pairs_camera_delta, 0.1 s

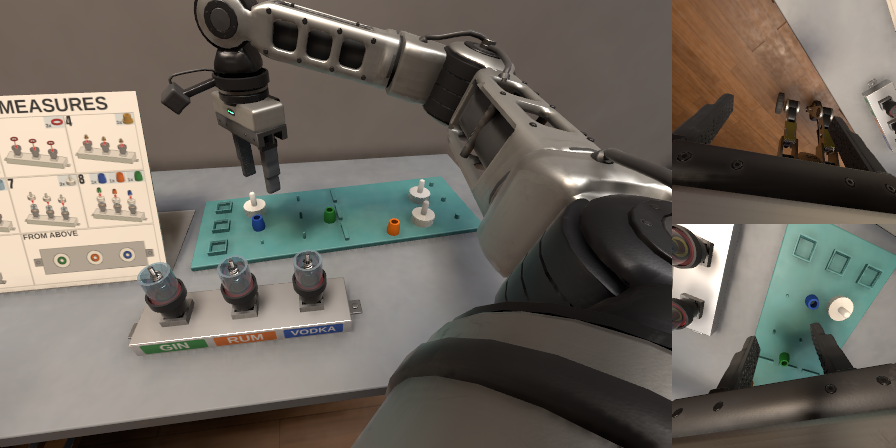R -121 -77 469, 0 77 64, -70 -46 55, 59. L -473 73 76, 0 76 65, 68 -48 56, 110. Base. Head -47 41. Camera 1284, 0 -76 -65

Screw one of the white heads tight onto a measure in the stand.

R: position x=-29 y=-16 z=+54 rotation rx=+1.0 ry=-5.3 rz=-4.6 | L: position x=+0 y=+0 z=+0 rotation rx=+0.0 ry=+0.0 rz=-0.1 | base forward=+0 left=+0 turn_left=+0.0
